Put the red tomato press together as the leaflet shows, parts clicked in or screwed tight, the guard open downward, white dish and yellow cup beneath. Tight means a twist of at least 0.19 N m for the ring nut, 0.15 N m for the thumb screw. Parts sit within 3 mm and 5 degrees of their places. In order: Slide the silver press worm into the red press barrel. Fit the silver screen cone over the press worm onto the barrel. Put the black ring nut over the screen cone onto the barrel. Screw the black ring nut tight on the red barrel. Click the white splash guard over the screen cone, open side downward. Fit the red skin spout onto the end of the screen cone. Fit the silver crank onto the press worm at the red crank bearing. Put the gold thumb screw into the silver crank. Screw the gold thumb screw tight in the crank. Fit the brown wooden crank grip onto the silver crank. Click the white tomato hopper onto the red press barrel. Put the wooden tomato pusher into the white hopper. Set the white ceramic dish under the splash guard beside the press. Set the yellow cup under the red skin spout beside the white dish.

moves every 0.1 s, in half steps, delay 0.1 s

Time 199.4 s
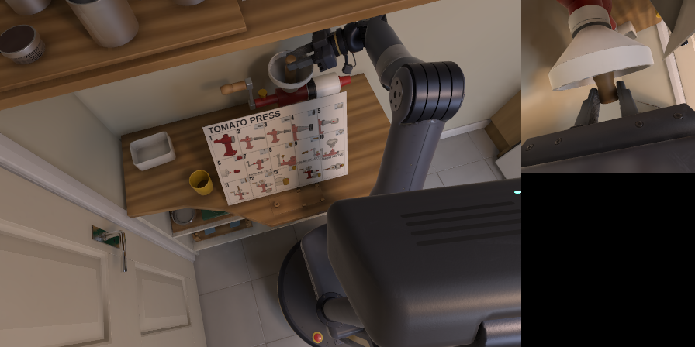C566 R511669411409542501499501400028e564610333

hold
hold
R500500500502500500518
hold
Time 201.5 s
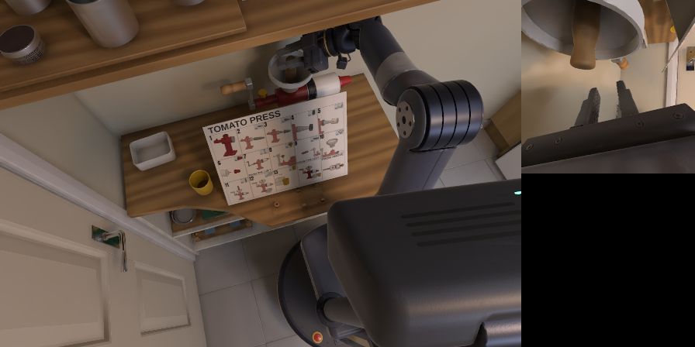C566 R504659404414549515502533406028e561601314

R415534460538480461500
R419530463537478463500
R419528467537476463500
R419524469535474463500
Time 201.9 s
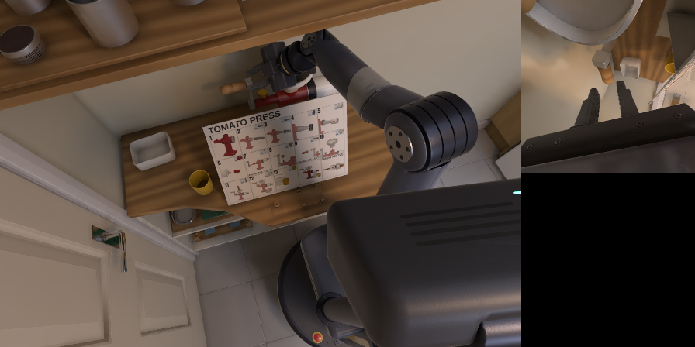C566 R482668394430568523531557424028e556600307

R416520470533472465500
R414514472533472467500
R414512474535472465500
R414510474535472465500
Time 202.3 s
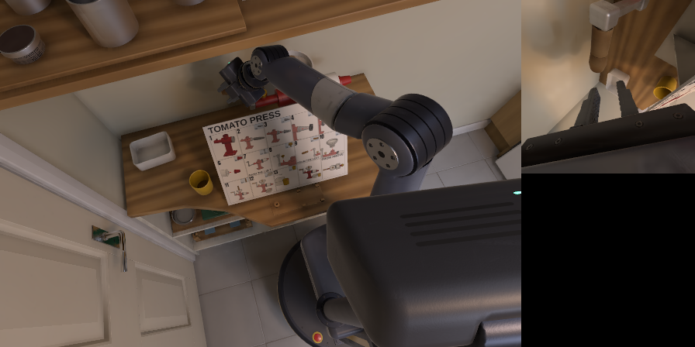C566 R463673387445578529561562450028e547601308

R414510476533474465500
R414514478535476463500
R413524480538478461500
R415536480537482463500
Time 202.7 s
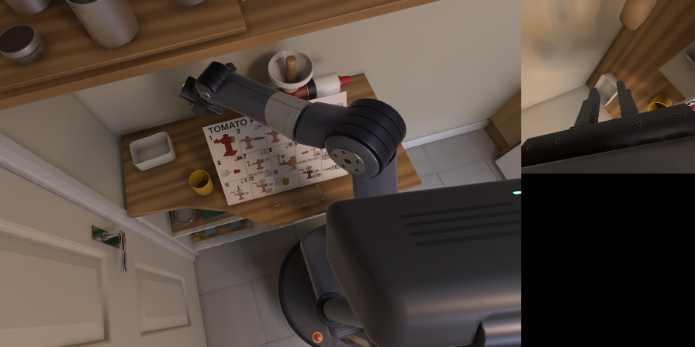C566 R446675383458582539582553477028e533606310

R419556483539484465500
R427574487541486470500
R438588494540486476500
R444596499538484479500
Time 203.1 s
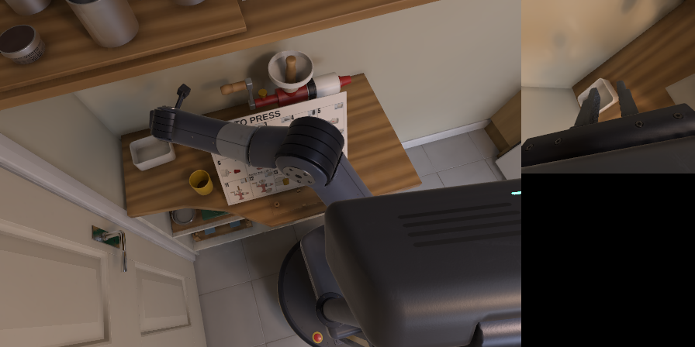C566 R425688378476575561596528504028e513617310

R454600502536482481500
R458604502534480483500
R461608505533478487500
R465602505529478489500
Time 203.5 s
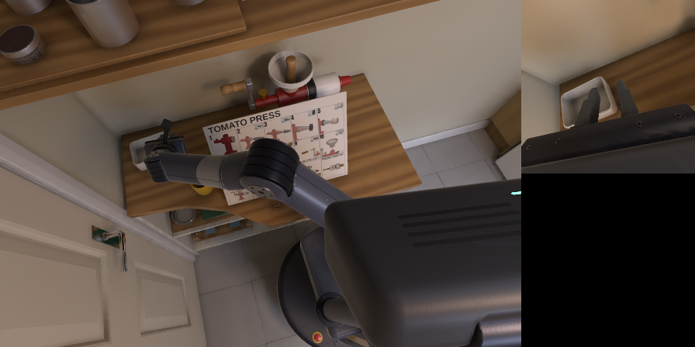C566 R413710378477560577597509522028e496633309

R482562502517486493500
hold
R504498500
hold
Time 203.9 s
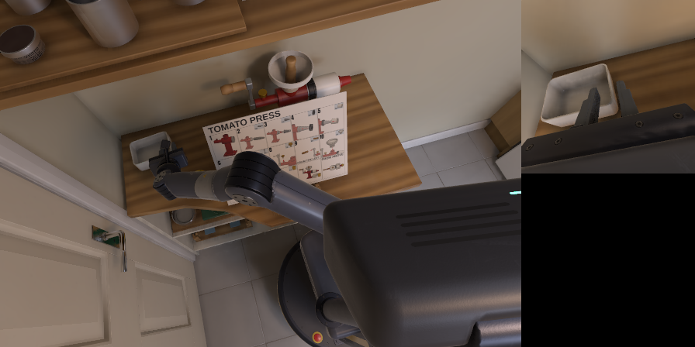C566 R407725379471550582594500533028e489644310

hold
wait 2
R504496502
hold
hold
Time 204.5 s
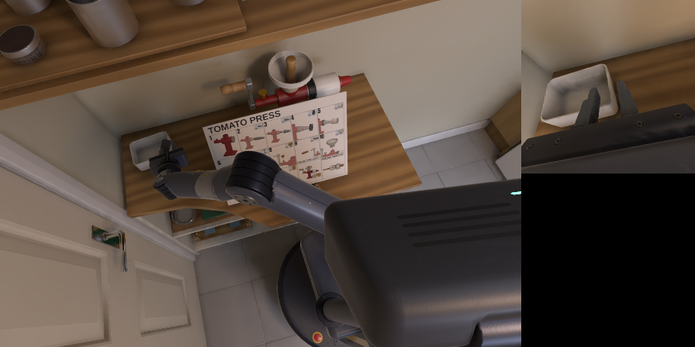C566 R408725379471550582594500533028e489644310

hold
R496514518
R489532535
R488540541
R489532537
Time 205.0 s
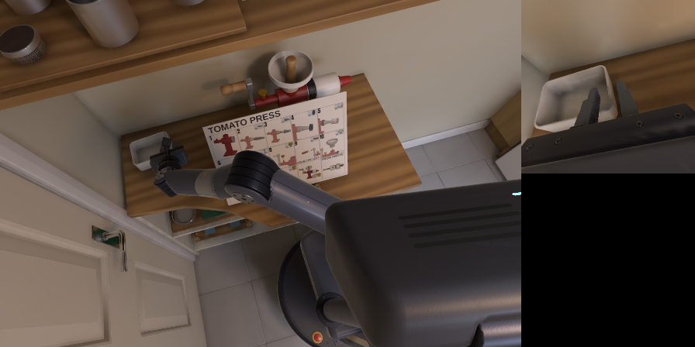C566 R406728383472550582594500533028e487648313

R491524529
R494518520
R497508508
R502500502
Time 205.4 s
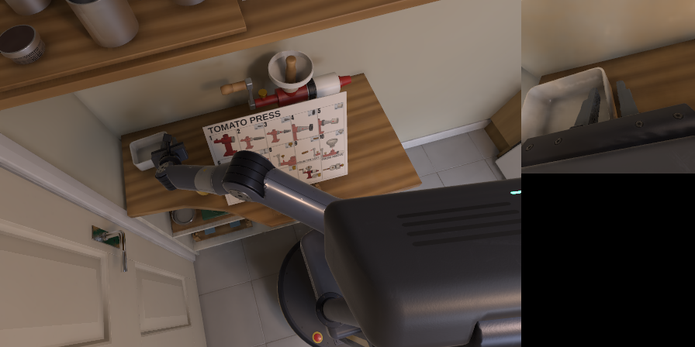C566 R404734389472550582594500533028e485655317

hold
R502498498500500500472
R502498498
hold
